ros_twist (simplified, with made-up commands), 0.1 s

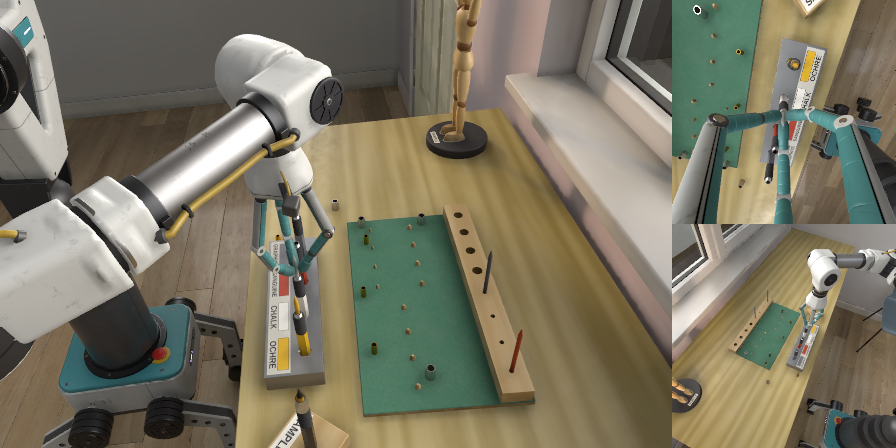R 463 -303 883, 0 0 -100, -94 35 0, 5, tips 0 -10 199, 8 4 199, -7 4 200. Base. Camera 499 -843 1411, 4 76 -65, 99 -12 -8

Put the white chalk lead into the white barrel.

twist: {linear: {x: 0.062, y: -0.034, z: 0.158}, angular: {x: 0.00, y: 0.00, z: 0.00}}
gripper: {position: 0.020}
thumb: {thumb_x: 0.000, thumb_y: -0.044, thumb_z: -0.001}
index: {index_x: 0.043, index_y: 0.022, index_z: 0.000}
middle: {middle_x: -0.033, middle_y: 0.022, middle_z: 0.000}
cmd_vel: {linear: {x: 0.000, y: 0.000}, angular: {z: 0.00}}
